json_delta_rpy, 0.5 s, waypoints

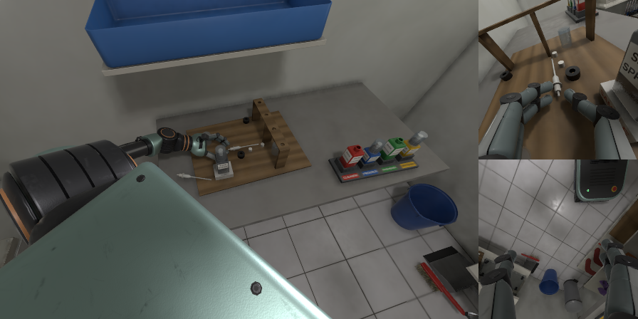R 374 -404 184, 0 0 -100, 0 100 0, 126, tips 0 -75 146, 12 74 147, -12 74 147. L 463 420 39, 72 -51 -47, -67 -66 -33, 17, tips 0 17 145, 12 -16 147, -12 -16 147. Base. Head 40 55. Camera 107 46 692, 44 37 -82, 64 -77 0

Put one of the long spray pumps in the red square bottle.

{"right": {"position": {"x": 0.5, "y": -0.9, "z": -0.6}, "index": {"index_x": 0.0, "index_y": -0.1, "index_z": 0.0}, "middle": {"middle_x": 0.0, "middle_y": -0.1, "middle_z": 0.0}}, "left": {"position": {"x": 18.7, "y": -13.0, "z": -12.0}, "rotation": {"roll": 0.4, "pitch": -0.4, "yaw": 0.1}, "thumb": {"thumb_x": 0.0, "thumb_y": 1.0, "thumb_z": 0.2}, "index": {"index_x": 0.0, "index_y": -0.3, "index_z": 0.1}, "middle": {"middle_x": 0.0, "middle_y": 0.0, "middle_z": 0.1}}, "base": {"forward": -0.2, "left": 0.2, "turn_left": 0.0}, "head": {"pan": -0.1, "tilt": 0.0}}
